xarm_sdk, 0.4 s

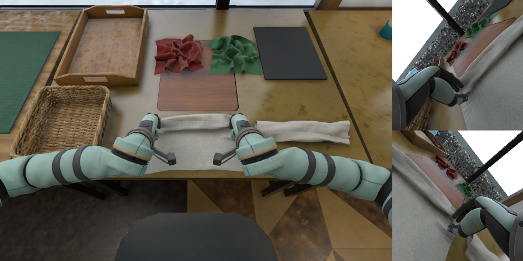R 426 -111 33, 22 0 -97, 97 1 22, 15, tips 12 25 105, 18 53 105, 3 53 105. L 428 118 31, 23 0 -97, -97 0 -23, 15, tips 13 -25 105, 18 -53 106, 3 -53 106. Base. Head 0 52. Camera 163 0 542, 46 0 -89, 0 -100 0
right.set_servo_cartesian([425.8, -110.5, 32.7, 167.1, 0.1, 90.3])
right.set_gripper_position(159)
right.move_thumb(12.2, 25.3, 104.6)
right.move_index(17.6, 52.6, 104.8)
right.move_middle(3.5, 53.4, 105.1)
left.set_servo_cartesian([427.5, 118.5, 31.3, -166.7, 0.2, -89.9])
left.set_gripper_position(156)
left.move_thumb(12.7, -25.4, 104.8)
left.move_index(17.7, -52.5, 105.5)
left.move_middle(3.4, -53.1, 105.7)
base.move(0.0, 0.0, 0.0)
head.move(0.0, 51.5)

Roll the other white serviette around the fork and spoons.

right.set_servo_cartesian([403.2, -107.9, 41.2, 172.7, 0.1, 90.3])
right.set_gripper_position(330)
right.move_thumb(12.3, 17.3, 104.5)
right.move_index(17.6, 61.5, 104.8)
right.move_middle(3.5, 61.2, 105.0)
left.set_servo_cartesian([406.9, 122.5, 40.6, -172.3, 0.2, -90.0])
left.set_gripper_position(319)
left.move_thumb(12.8, -18.0, 104.8)
left.move_index(17.7, -60.7, 105.5)
left.move_middle(3.4, -61.3, 105.7)
base.move(0.1, 0.0, 0.0)
head.move(-0.1, 51.5)
